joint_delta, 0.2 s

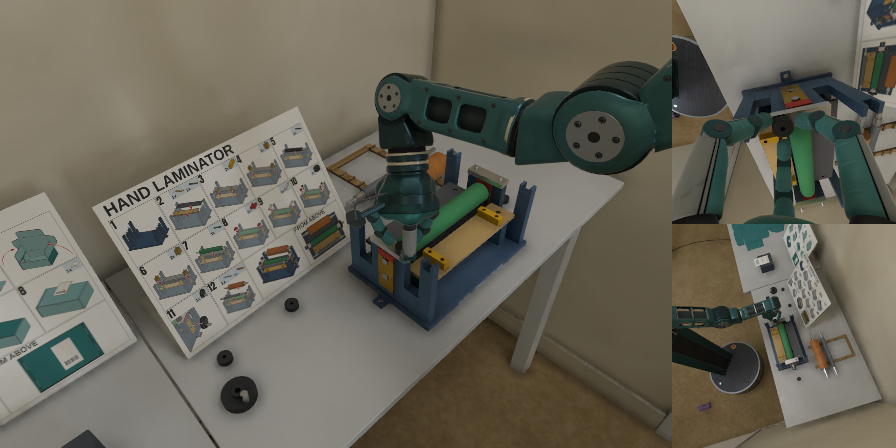R joints -35 42 44 23 -108 47, 462 299 156, 14 -2 -99, 98 -16 14, 33, tips 0 -25 152, 21 12 152, -21 12 152. Torso joints 828. Base. Camera -73 472 695, 75 -9 -66, -18 -98 -7

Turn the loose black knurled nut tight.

R480539424368459213501t500500500i501500500m500500500 B500500500
